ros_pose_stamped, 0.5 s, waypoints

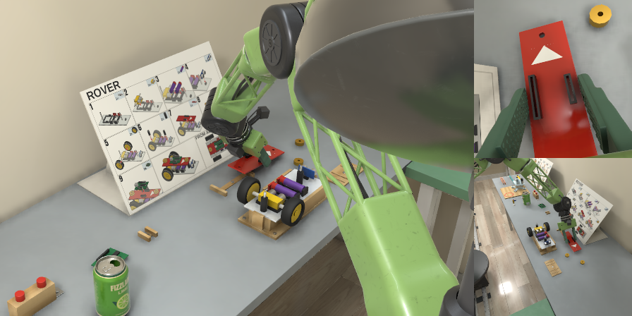R 1052 -80 824, 31 -51 -80, -85 -53 1, 55. Base. Camera -384 533 1794, 79 -31 -53, -34 -94 4
pose: {position: {x: 1.0519, y: -0.0795, z: 0.8238}, orientation: {x: 0.829, y: -0.461, z: 0.275, w: 0.158}}
gripper: {position: 0.0546}
base: {forward: 0.0000, left: 0.0000, turn_left: 0.000}

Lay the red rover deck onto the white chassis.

pose: {position: {x: 0.9365, y: -0.0701, z: 0.9154}, orientation: {x: 0.823, y: -0.456, z: 0.297, w: 0.164}}
gripper: {position: 0.0455}
base: {forward: 0.0000, left: 0.0001, turn_left: 0.000}
